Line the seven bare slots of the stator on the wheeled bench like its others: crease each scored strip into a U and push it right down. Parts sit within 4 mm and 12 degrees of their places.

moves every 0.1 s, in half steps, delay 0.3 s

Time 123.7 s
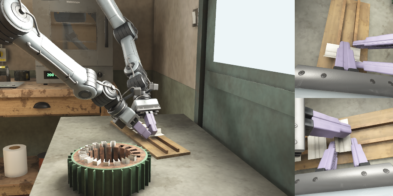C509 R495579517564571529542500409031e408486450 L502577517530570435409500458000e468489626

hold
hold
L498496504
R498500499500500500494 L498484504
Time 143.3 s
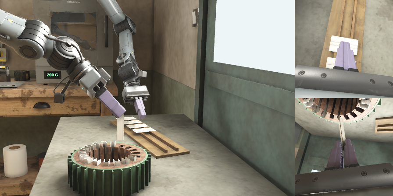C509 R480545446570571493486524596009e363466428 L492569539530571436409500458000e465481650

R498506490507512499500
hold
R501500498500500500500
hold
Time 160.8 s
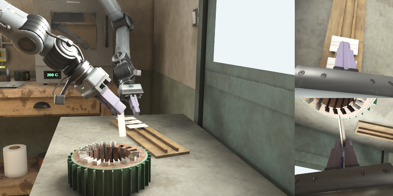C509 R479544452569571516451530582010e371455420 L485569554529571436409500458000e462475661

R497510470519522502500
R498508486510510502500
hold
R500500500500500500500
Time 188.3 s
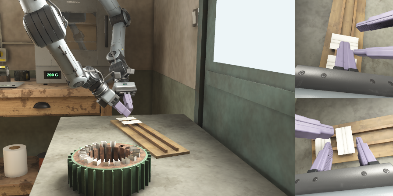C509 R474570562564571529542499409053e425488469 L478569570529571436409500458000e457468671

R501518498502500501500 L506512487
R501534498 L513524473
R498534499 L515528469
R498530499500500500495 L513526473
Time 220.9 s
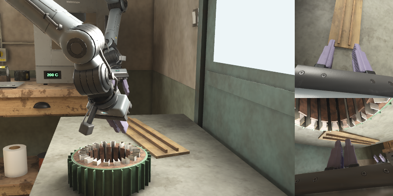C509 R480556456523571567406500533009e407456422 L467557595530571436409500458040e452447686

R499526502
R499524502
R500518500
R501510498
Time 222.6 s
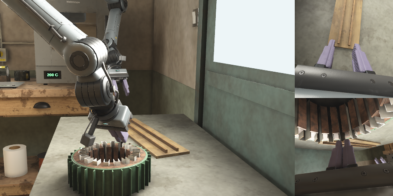C509 R480563456523571567406500533006e411460426 L467557595530571436409500458040e452447686

R502470487489522508540
R503474484489526510540
R501480483490526511540
R504484482491528509540
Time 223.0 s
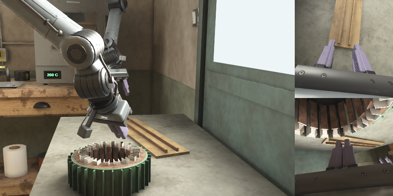C509 R480560456526575561409498541010e407458423 L467556595530571436409500458040e452447686

R502488481489530508534
R500494480489530508500e481486489
R503494479489530508500
R504496478490530506500
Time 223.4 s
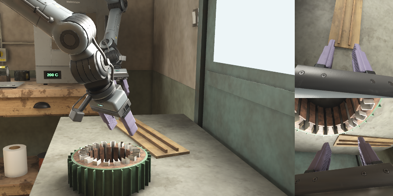C509 R481556452532581549420495560068e399455419 L467556595530571436409500458040e452447686

R502498477490530506500
R500500476491528505500
R501500478492526503500
R501500483495520502500
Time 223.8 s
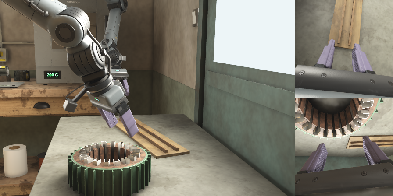C509 R482555447536587534436496577080e395452418 L467556595530571436409500458040e452447686

R502500487496512500500
R501500494497506501500
hold
hold
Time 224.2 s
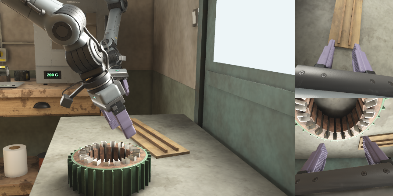C509 R482554442540589523450499587080e392452417 L467556595530571436409500458040e452447686

hold
hold
hold
hold
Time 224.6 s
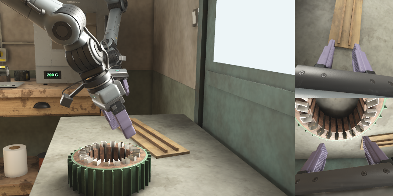C509 R482554442540589522452500588080e392452417 L467556595530571436409500458040e452447686

hold
hold
hold
hold
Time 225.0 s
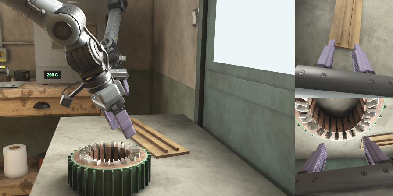C509 R482554442540589522452500588080e392452417 L467556595530571436409500458040e452447686

hold
hold
hold
hold
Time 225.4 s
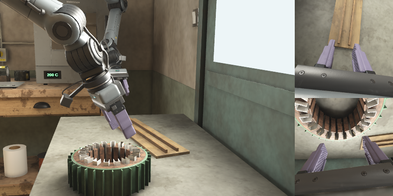C509 R482554442540589522452500588080e392452417 L467556595530571436409500458040e452447686

done
